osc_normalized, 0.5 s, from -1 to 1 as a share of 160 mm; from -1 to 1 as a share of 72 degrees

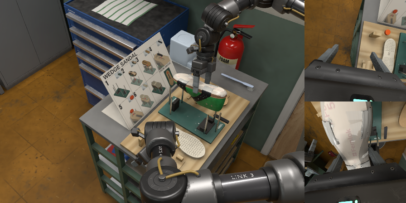R 518 -69 277, -17 33 -93, -19 -93 -30, 75. L 580 265 174, 44 -10 -89, -17 -99 3, 98. Base. Camera 251 726 1096, 36 -56 -74, -85 -53 0

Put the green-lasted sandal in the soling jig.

[0.085, -0.098, -0.118, -0.232, -0.124, 0.036, -0.18, 0.014, 0.028, -0.028, 0.019, 0.034, 0.033, -0.78, 0.000, 0.000, 0.000]
